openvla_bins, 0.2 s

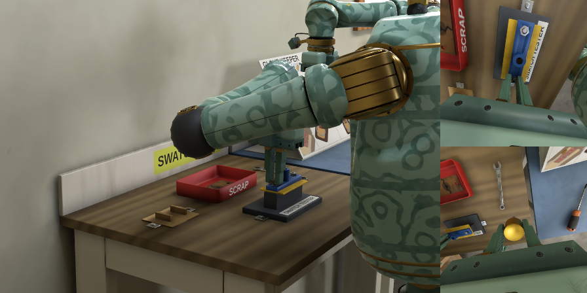R 242 -117 1824, -2 97 24, 55 -19 81, 37. L 117 67 1577, -2 97 25, 82 16 -56, 12. Base. Camera 1387, 1 -97 -24

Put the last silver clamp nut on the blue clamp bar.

128 128 128 128 128 128 74 128 127 128 127 120 127 51 128 128 128
